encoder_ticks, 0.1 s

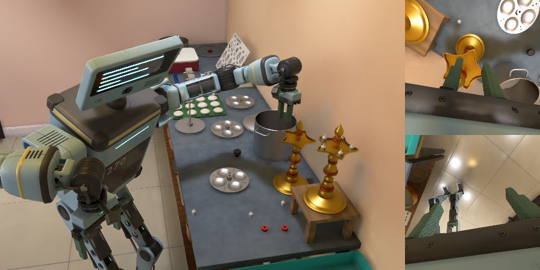R joints 16 122 21 118 124 -85 35, 372 -374 383, 0 0 -100, 0 -100 0, 110. L joints 121 65 -73 75 -89 111 -102, 512 503 370, 5 -7 -100, -91 40 -8, 33. Torso joints 436. Base. Camera 994 -837 1169, -46 71 -54, 84 55 0
2234,3437,2283,3393,3454,1082,2442,110,3426,2784,1220,2906,1034,3307,892,33,436,0,0,2048

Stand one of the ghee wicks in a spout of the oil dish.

2234,3437,2283,3393,3454,1083,2442,110,3374,2860,1251,3071,1117,3235,1116,33,436,0,0,2048
